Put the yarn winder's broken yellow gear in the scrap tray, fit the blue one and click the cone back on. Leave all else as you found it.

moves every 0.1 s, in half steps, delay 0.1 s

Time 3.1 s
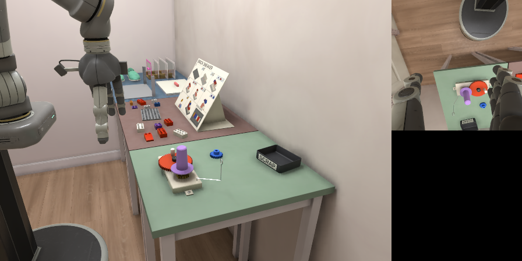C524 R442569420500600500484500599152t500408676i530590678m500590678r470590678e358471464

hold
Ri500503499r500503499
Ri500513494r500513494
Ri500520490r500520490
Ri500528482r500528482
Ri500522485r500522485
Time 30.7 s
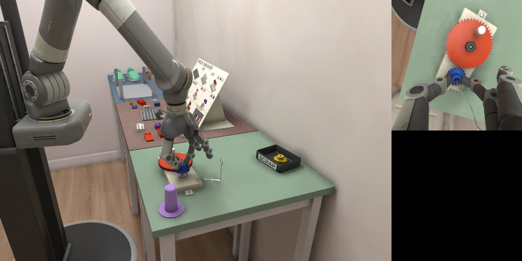C524 R489616444506600506575492566017t500478675i530602674m500519677r470595677e416480466

R500518500
R500512500
R498508500
R498504500
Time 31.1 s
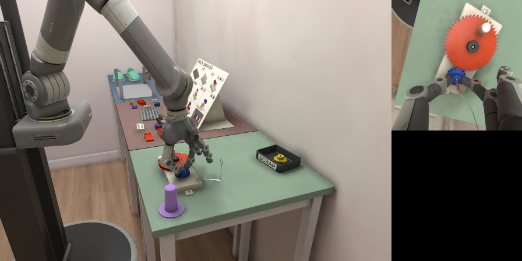C524 R489619444506600505575492566017t500478675i530602674m500519677r470595677e418482465

hold
hold
R500502500t500504499i500503498m500492498
Rt500499500i500501500m500499500
Rt500498500m500501500
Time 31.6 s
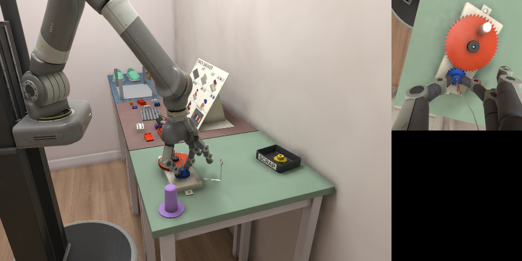C524 R489620444506600505575492566018t500478675i530601674m500519677r470595677e418482465

R500500500t500497500m500503500
R498496500t500496500m500504500
R500488500t500491500i500507496m500509500r500509496
R500478500t500484500i500513491m500516500r500517491
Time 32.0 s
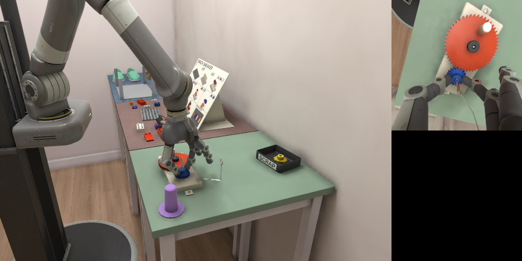C524 R489619444506600505575492566023t500476675i530602674m500522678r470595677e418482465

R500468500t500477500i500511492m500523500r500517490
R500452500t500474500i500510493m500526500r500514491
R500440498i500512491r500511492
R498446482500498500500t500488500i500510492r500511491
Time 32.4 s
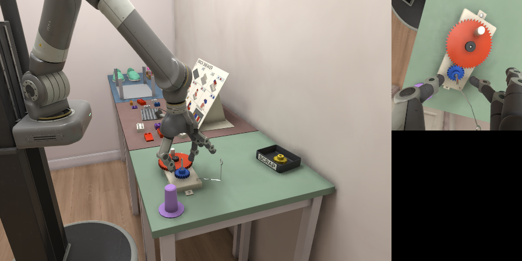C524 R489612444506600505575492566065t500455676i530614666m500544678r470612667e414479467

R493460462498498502500i500507494r500507494
R489474434498498504500r500505496
R485484416498498504500r500505496
R483496406496498504500r500504496
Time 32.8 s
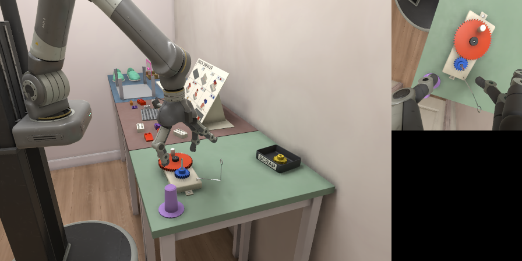C524 R487603436505600504574494567087t500444676i530624658m500554678r470621661e410477466

R483502406496498504500
R485510414496498504500r500502498
R485518428496496504500r500504496
R491520454496498504500
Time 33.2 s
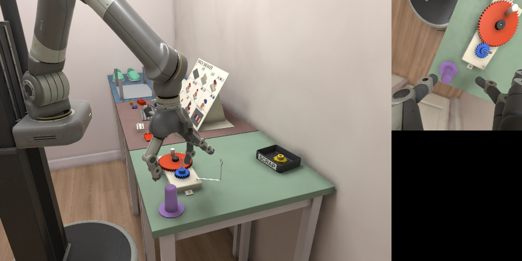C524 R483603416502600502573497568087t500444676i530625657m500554678r470621660e412480459

R496516478496500502500
R498510494
R500504498
hold
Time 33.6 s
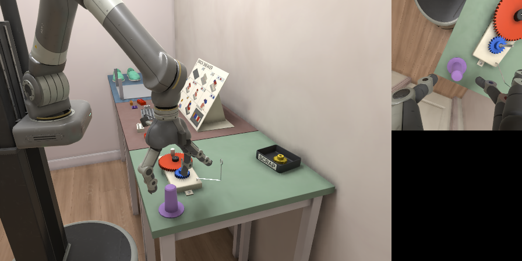C524 R482606409500600500572500569087t500444676i530625657m500554678r470622660e415482456

hold
hold
hold
R500508500t500509500m500491500r500503497
R502518500t500512500m500488500
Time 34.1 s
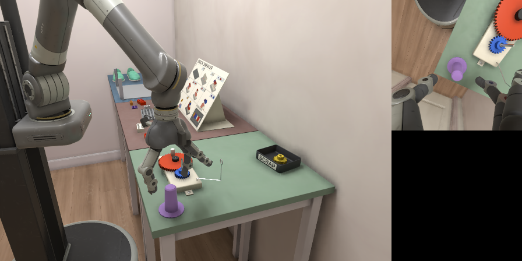C524 R482607409500600500572500569087t500444676i530625657m500554678r470622660e415482456

R504530502t500512500m500488500
R504540502t500512500m500488500
R502546500t500512500m500488500
R502544500t500512500m500488500
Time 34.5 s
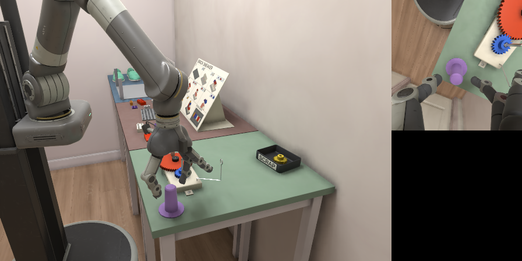C524 R483613409500600500572500569063t500455676i530625657m500542678r470621660e418485454

R500534500t500512500m500488500
R500522500t500512500m500488500
R500510500t500512500m500488500
Rt500512500m500489500
